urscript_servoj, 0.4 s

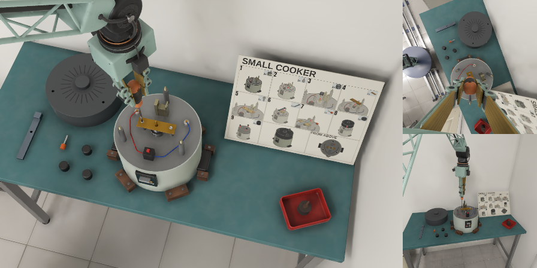R joints 29 32 96 1 51 -89, 724 -374 1118, 3 0 -100, 87 -50 2, 32. Torso joints 146. Base. Camera 167 -679 2141, 43 10 -90, 24 -97 0
servoj([0.5013, 0.5516, 1.6672, 0.0195, 0.8987, -1.5608])
rq_move(209)
set_torso([0.146])
set_base([0.000, 0.000, 0.0000])

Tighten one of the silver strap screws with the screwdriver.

servoj([0.4948, 0.5508, 1.6722, 0.0025, 0.8949, -0.8945])
rq_move(254)
